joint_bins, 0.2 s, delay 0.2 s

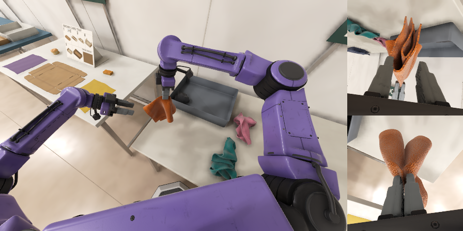R joints 107 28 84 88 -39 -104 3, 523 -55 1090, 0 13 -99, -100 1 0, 7. L joints 63 58 116 100 -34 -73 -42, 515 118 1044, 0 -84 -54, 100 0 0, 37. Torso joints 784. Base. Head -11 54. Camera 122 -14 1490, 57 -12 -81, -20 -98 0

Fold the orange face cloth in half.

128 128 128 128 128 128 128 18 109 125 135 120 143 130 102 100 128 128 128 128 128 128
